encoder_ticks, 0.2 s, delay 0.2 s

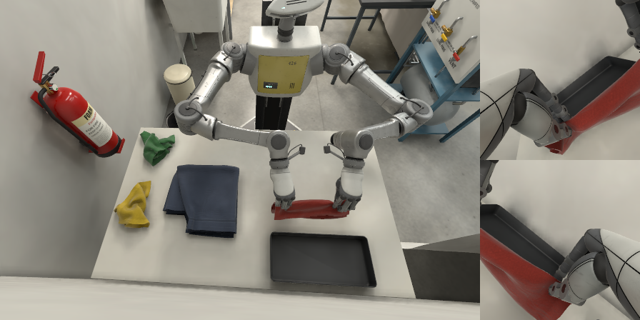R joints 86 40 -76 106 37 -74 84, 736 5 137, 30 4 -95, 94 14 31, 0, tips 16 37 135, 18 58 136, 7 48 68, -11 47 60. L joints 65 59 -56 116 37 -73 68, 726 188 137, 30 -3 -95, -95 9 -31, 4, tips 16 -35 135, 25 -53 135, 8 -57 137, -12 -53 132. Torso joints 549. Base. Camera 991 -107 919, -48 -7 -87, -6 100 -4
3022,2507,1180,3251,2465,1203,3009,0,16,37,135,18,58,136,7,48,68,-11,47,60,2789,2717,1417,3369,2469,1223,2821,4,16,-35,135,25,-53,135,8,-57,137,-12,-53,132,549,0,0,2048

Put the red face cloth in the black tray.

3051,2464,1182,3138,2485,1243,2964,0,19,64,124,23,31,124,7,48,68,-11,47,60,2826,2708,1410,3271,2500,1286,2765,0,19,-64,125,22,-39,130,6,-44,131,-12,-52,131,549,0,0,2048
